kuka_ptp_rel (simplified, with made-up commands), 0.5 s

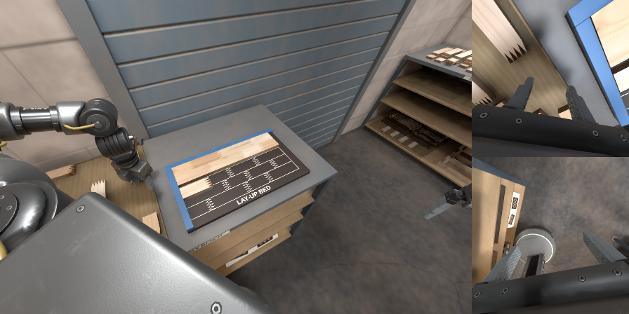R joints 119 42 -122 108 -73 17 152, 506 -330 231, 0 0 -100, 0 -100 0, 110. L joints 93 90 -113 126 -74 -11 -45, 285 514 77, 0 0 -100, 18 -98 0, 58. Torso joints 804. Base. Head 29 49. Camera 119 38 647, 58 32 -75, 48 -88 0

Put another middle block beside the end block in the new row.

R: PTP_REL {A1 0.02, A2 -0.03, A3 0.01, A4 -0.05, A5 -0.03, A6 0.05, A7 -0.03}
L: PTP_REL {A1 -2.72, A2 11.26, A3 4.49, A4 -8.60, A5 -0.28, A6 3.18, A7 1.56}
